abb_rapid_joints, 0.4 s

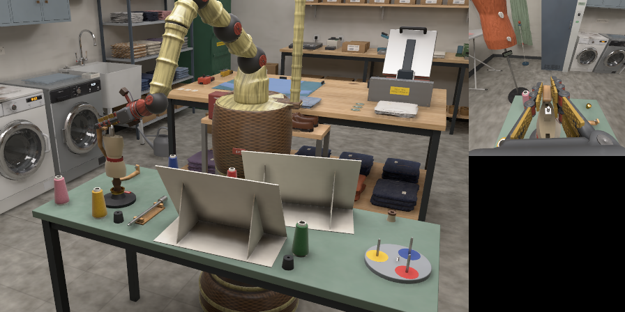R joints 20 49 -4 110 87 -63 148, 547 -446 321, -8 -91 -40, -100 5 9, 19. Torso joints 371. Base. Camera 1934 560 805, -89 -30 -35, -32 95 1
MoveAbsJ [19.8,49.3,-3.8,110.3,86.6,-62.5,148.3], vmax, fine, tool0;
g_MoveTo 18.8;
Set_torso [371.0];
Set_base [0.0,0.0,0.0];

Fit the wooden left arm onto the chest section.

MoveAbsJ [19.8,50.0,-3.5,109.9,86.2,-62.5,149.1], vmax, fine, tool0;
g_MoveTo 9.4;
Set_base [0.1,0.1,0.0];
